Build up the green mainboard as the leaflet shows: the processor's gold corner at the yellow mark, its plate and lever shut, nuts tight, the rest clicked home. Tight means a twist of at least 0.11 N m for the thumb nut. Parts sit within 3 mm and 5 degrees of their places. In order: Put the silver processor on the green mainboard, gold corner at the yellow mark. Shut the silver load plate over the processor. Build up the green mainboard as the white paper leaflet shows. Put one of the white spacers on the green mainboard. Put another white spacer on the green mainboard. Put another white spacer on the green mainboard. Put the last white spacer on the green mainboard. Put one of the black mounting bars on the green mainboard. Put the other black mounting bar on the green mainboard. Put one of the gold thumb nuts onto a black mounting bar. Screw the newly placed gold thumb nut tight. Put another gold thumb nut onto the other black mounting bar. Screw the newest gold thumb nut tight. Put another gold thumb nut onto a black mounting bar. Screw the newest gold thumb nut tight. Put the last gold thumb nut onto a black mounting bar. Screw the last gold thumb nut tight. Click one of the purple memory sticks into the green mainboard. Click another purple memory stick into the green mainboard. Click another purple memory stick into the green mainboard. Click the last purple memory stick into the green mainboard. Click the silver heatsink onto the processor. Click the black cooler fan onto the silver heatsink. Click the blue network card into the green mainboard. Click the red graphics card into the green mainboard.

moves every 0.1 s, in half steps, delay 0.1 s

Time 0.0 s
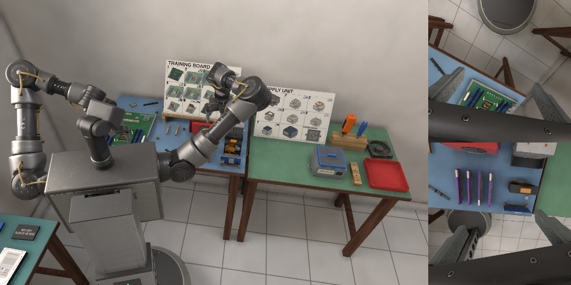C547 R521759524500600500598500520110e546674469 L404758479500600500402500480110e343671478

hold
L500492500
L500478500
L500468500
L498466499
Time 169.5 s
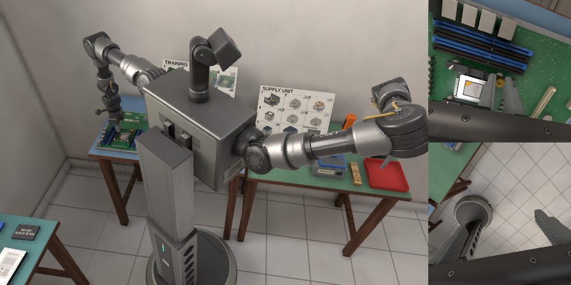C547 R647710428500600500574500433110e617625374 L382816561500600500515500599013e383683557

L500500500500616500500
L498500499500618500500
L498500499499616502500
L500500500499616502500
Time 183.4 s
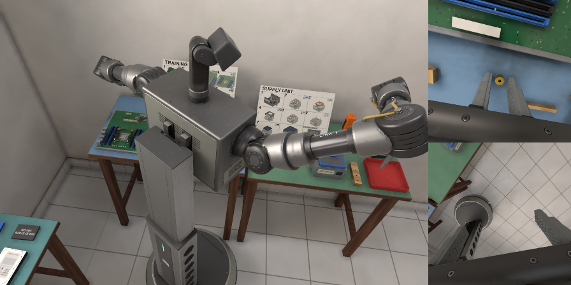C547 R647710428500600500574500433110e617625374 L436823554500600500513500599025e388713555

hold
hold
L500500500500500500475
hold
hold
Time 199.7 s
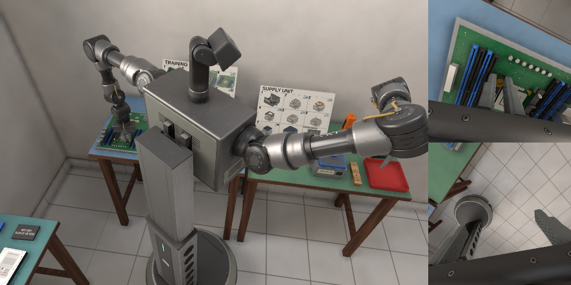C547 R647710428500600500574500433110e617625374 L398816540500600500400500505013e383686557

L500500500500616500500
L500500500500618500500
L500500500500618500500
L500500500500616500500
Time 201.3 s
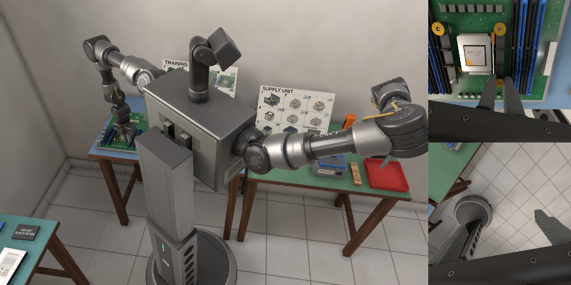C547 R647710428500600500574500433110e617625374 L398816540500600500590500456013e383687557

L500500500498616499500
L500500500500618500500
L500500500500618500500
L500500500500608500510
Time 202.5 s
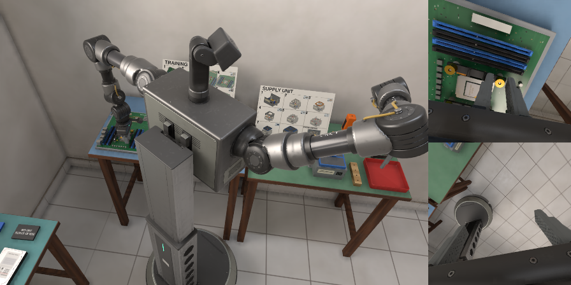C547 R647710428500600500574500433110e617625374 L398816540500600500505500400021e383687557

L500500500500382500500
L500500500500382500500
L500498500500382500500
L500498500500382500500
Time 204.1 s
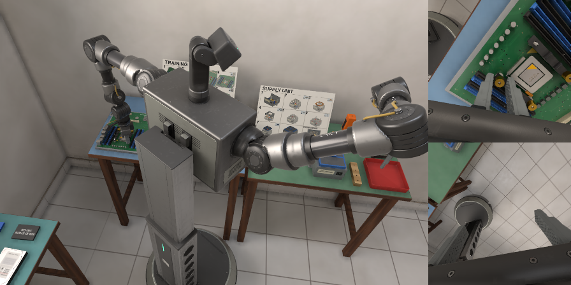C547 R647710428500600500574500433110e617625374 L398816540500600500455500589021e383687556

L500500500500384500500
L500500500500390500479
L500500500500430500500
hold
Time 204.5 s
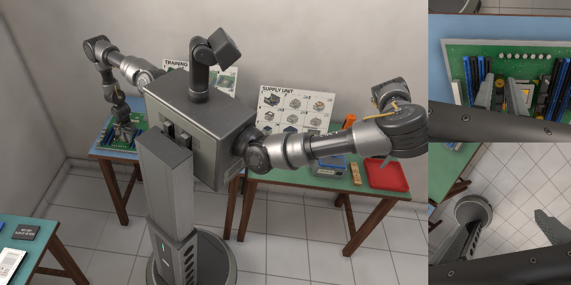C547 R647710428500600500574500433110e617625374 L398816540500600500403500523021e383687556

hold
L500500500500500500500
hold
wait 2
L500500500500546500500
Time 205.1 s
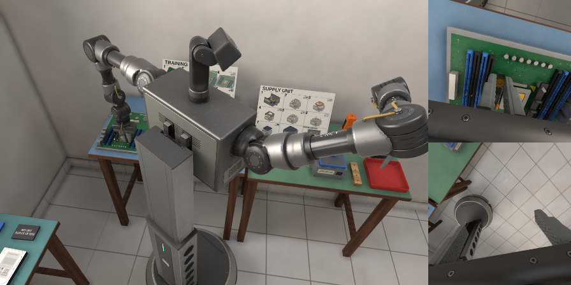C547 R647710428500600500574500433110e617625374 L398816540500600500401500513013e383687556

L500500500500594500500
L500498500500610500500
L500498500498608499500
L500498500498610499500
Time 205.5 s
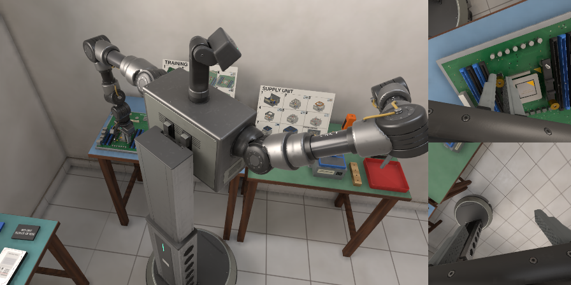C547 R647710428500600500574500433110e617625374 L398816540500600500429500571013e383687556

L500498500500610500500
L500498500500610500500
L500498500500610500500
L500498500500610500500
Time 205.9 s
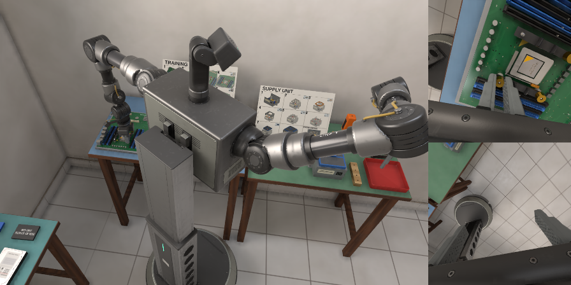C547 R647710428500600500574500433110e617625374 L398816540500600500505500600013e383687557

L500498500500610500500
L500498500500610500500
L500498500500610500500
L500498500500608500500
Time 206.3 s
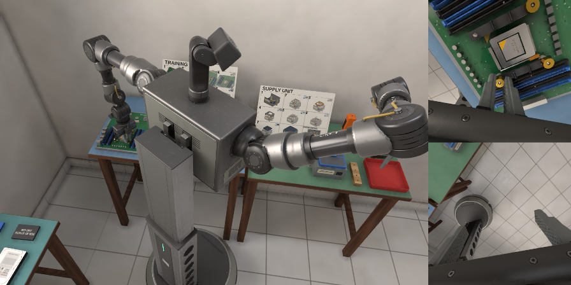C547 R647710428500600500574500433110e617625374 L398816540500600500578500563013e383687557

L500498500500608500500
L500498500500596500500
L500498500500584500500
L500498500500570500500
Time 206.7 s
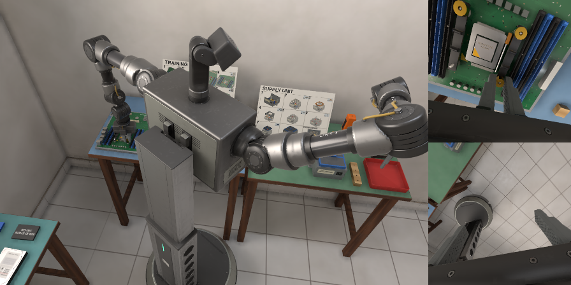C547 R647710428500600500574500433110e617625374 L398816540500600500600500492013e383687557

L500498500500558500500
L500498500500548500500
L500498500500540500500
L500498500498536499500
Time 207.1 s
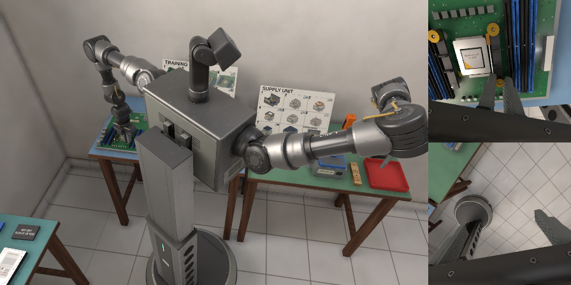C547 R647710428500600500574500433110e617625374 L398816540500600500588500453013e383687557

L500498500498536499500
L500498500500526500500
L500498500500518500500
L500498500500514500500
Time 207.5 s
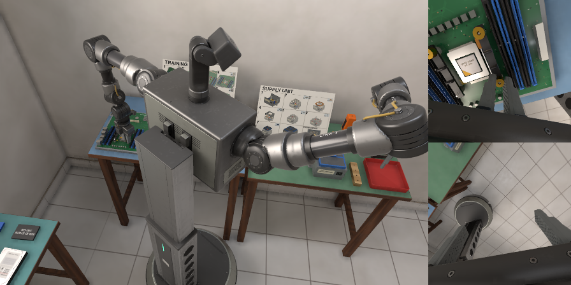C547 R647710428500600500574500433110e617625374 L398816540500600500576500434013e383687557

L500498500500514500500
L500500500500498500500
hold
hold
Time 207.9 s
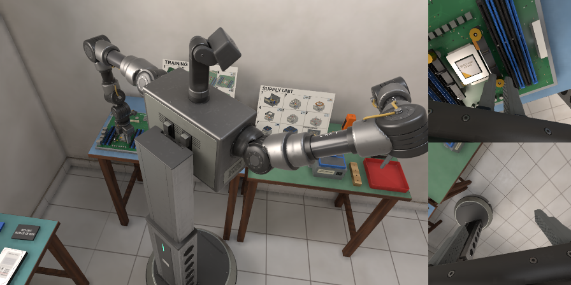C547 R647710428500600500574500433110e617625374 L398816540500600500573500432013e383687557

hold
hold
L500500500500506500500
L500500500500514500500
L500500500500518500500
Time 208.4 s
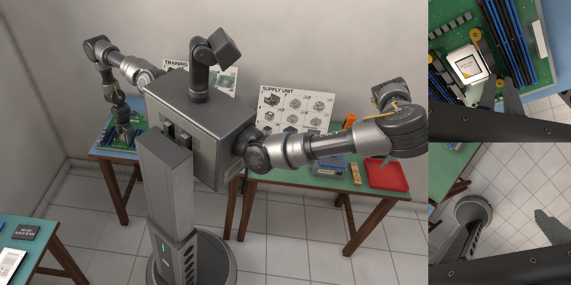C547 R647710428500600500574500433110e617625374 L398816540500600500571500430013e383687557

L500500500500520500500
L500500500500516500500
L500500500500510500500
L500500500500508500500
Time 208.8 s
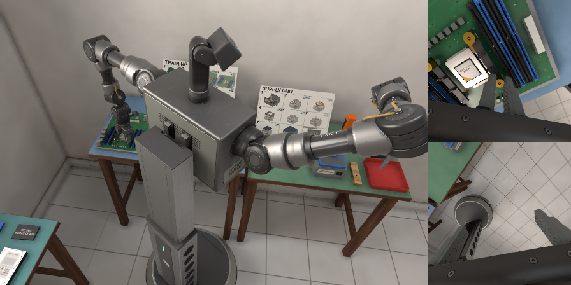C547 R647710428500600500574500433110e617625374 L398816540500600500563500422013e383687557

L500500500500508500500
L500500500500508500500
L500500500500508500500
L500500500500506500500
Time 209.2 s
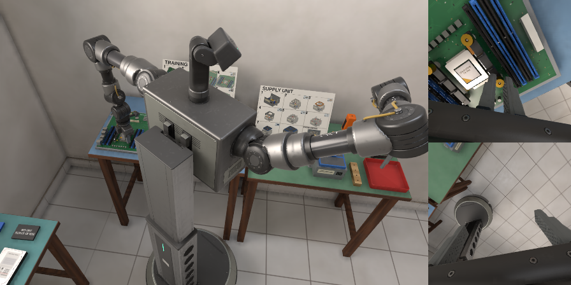C547 R647710428500600500574500433110e617625374 L398816540500600500559500419013e383687557

L500500500500506500500
L500500500500500500500
hold
hold
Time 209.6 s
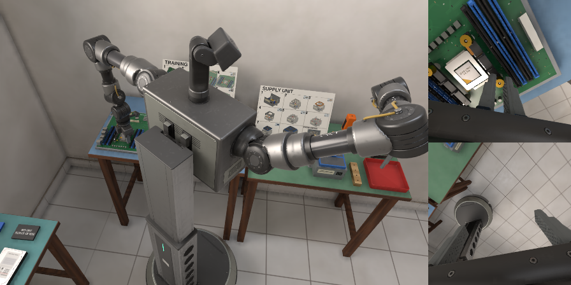C547 R647710428500600500574500433110e617625374 L398816540500600500558500419013e383687557

hold
hold
L500500500500500500510
L500500500500500500509
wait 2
L500496500
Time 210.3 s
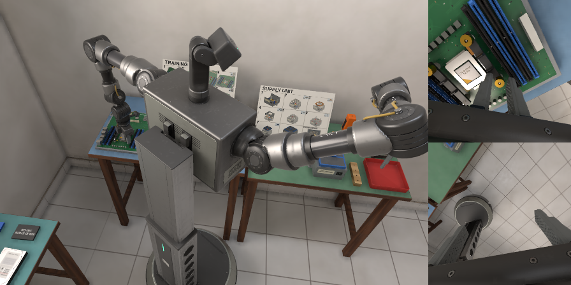C547 R647710428500600500574500433110e617625374 L398816540500600500558500419022e383687557

L500484500
L504472502
L522470510500506500500
L545474522502514501503
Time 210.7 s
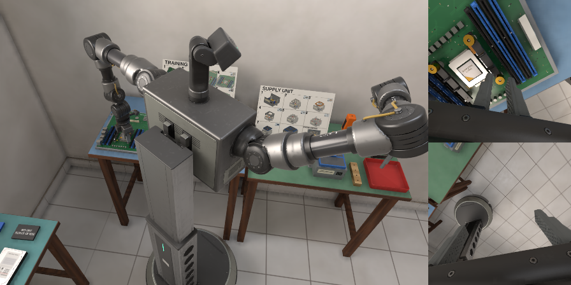C547 R647710428500600500574500433110e617625374 L398813540500600500558500419022e384684558

L574484535503522499500
L597490547505530498500
L608496553507532499500
L609498554508532502500
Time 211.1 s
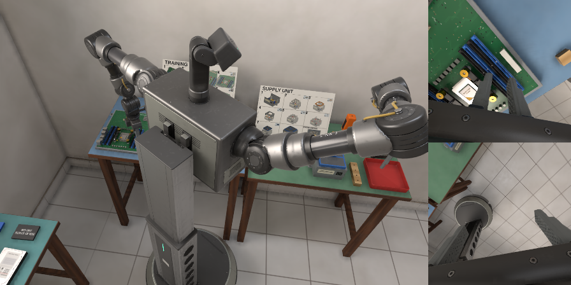C547 R647710428500600500574500433110e617625374 L413809548500600502544502410025e385683559

L611500555508534502500
L610502557509534500500
L610504557511534501500
L609506554510534503500
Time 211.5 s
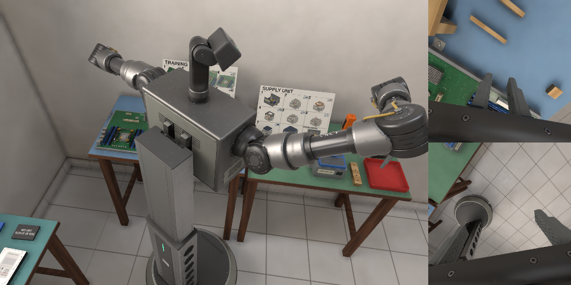C547 R647710428500600500574500433110e617625374 L437809560502600509521508403025e386701557

L604508551507532504500
L600510547506530506500
L583512535504524505500e578554528
L565516523503516504500e565524530
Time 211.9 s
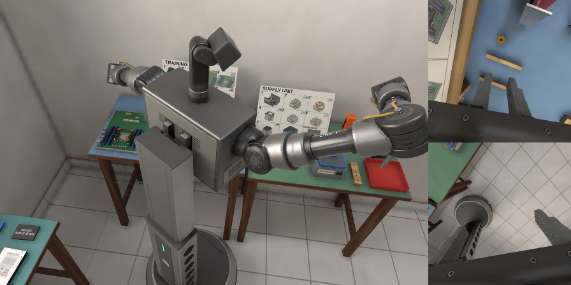C547 R647710428500600500574500433110e617625374 L460810571502599514496514401025e400724560

L542518515504508502500e545510522
L527518505502504501500
L514514499500502500500
L506510497
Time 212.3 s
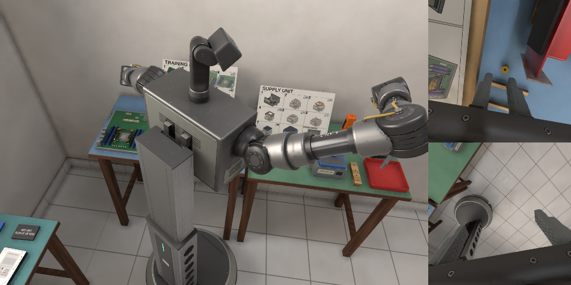C547 R647710428500600500574500433110e617625374 L471814575502599516488516402025e411728565

L504508497
L503506499
hold
hold
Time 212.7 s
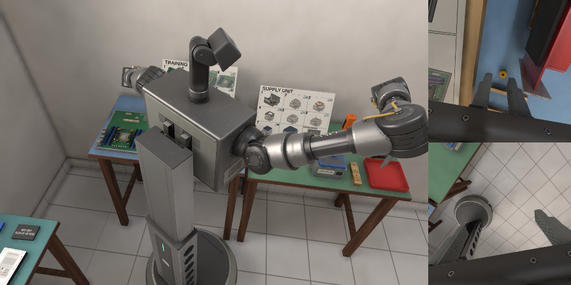C547 R647710428500600500574500433110e617625374 L472816575502599515487516402025e413730564

hold
L499502497493500501500
L498506495486500501500
L499512497
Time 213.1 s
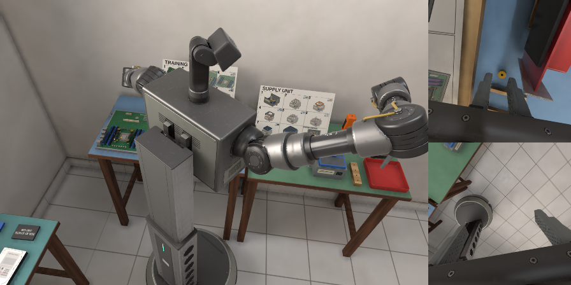C547 R647710428500600500574500433110e617625374 L472816574501599512487512402025e413730565

L500518500496500500500
L498524499
L498524499500500500500
L500518500
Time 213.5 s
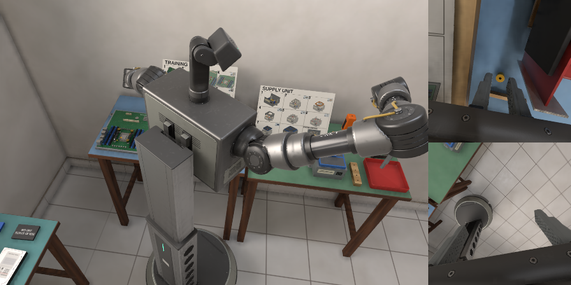C547 R647710428500600500574500433110e617625374 L472821574501600508487508401025e414732564

L503512499
L500508500
L500504500
hold
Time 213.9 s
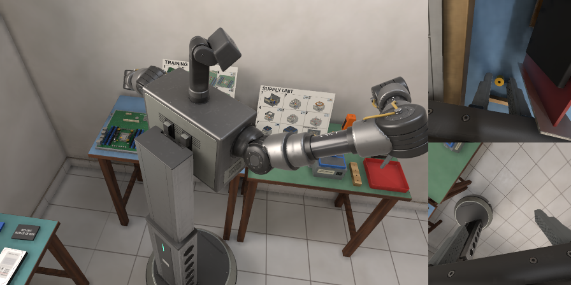C547 R647710428500600500574500433110e617625374 L472823574501600509487509401025e414733563

hold
L500500500500500500475
hold
hold
hold
